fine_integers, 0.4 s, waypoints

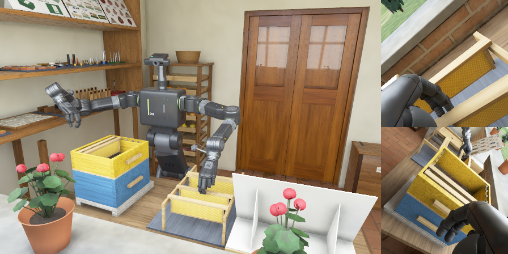R 478 -328 361, 0 0 -100, 9 100 0, 27, tips 15 25 124, 24 68 126, 6 68 126, -10 40 66, -21 39 60. L 569 479 157, 5 0 -100, -100 2 -5, 16, tips 15 -31 124, 24 -62 126, 6 -63 125, -9 -40 58, -21 -39 53. Base. Camera 1663 798 785, -91 -32 -27, -34 94 1
47757,-32779,36059,1482,31349,-1,2729,1497,2546,12449,2424,6774,12578,601,6776,12556,-1004,4000,6601,-2102,3876,5984,56856,47882,15670,-21776,22166,-615,1613,1481,-3102,12400,2448,-6179,12565,578,-6253,12485,-946,-4011,5804,-2105,-3932,5264,0,0,0

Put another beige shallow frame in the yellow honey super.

47736,-32770,36071,1482,31346,8,2728,1488,2526,12448,2427,6769,12580,599,6781,12552,-1012,4014,6548,-2060,3874,5977,56767,47857,21461,-21771,22164,-621,149,1864,-5777,11345,2178,-4690,12047,526,-4992,11921,-1045,-4163,5626,-2095,-4008,5208,-5,3,0
